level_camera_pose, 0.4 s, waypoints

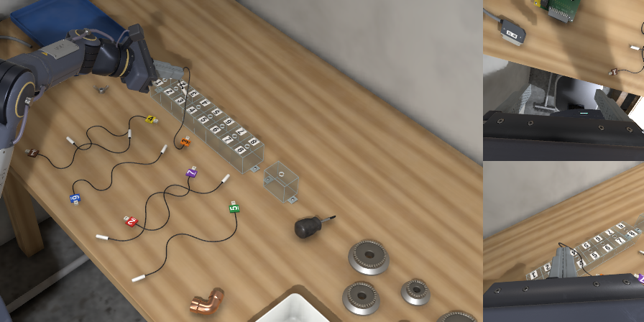R -119 1050 1255, 80 50 33, 30 15 -94, 0. L -555 1040 1237, 0 100 0, 79 0 -61, 110. Camera 1191, 1 72 69, 100 -2 0
R470763564580550533530515406000 L361760559500600500579500439110

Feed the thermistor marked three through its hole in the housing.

R474766571584540535529521407001
